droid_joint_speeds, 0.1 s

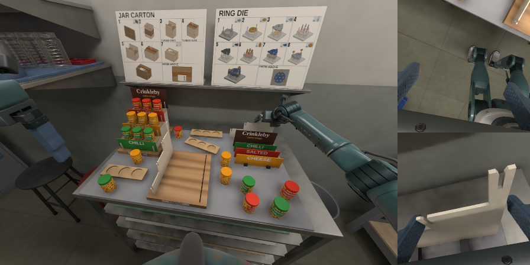R joints 63 40 -50 62 -138 55 28, 721 -401 127, 72 -13 -68, -18 -98 -1, 107. L joints 3 125 26 123 -46 92 -139, 296 293 331, 0 0 -100, 0 -100 0, 110. Torso joints 406. Base. Head -2 36. Camera 117 -4 500, 81 -3 -59, -4 -100 0

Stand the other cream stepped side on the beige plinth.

[0.00, -0.01, 0.00, -0.01, 0.00, 0.00, -0.01, 0.27, 0.00, 0.00, 0.00, 0.00, 0.00, 0.00, 0.00, 0.00, 0.000, 0.000, 0.000, 0.00, 0.00, 0.00]
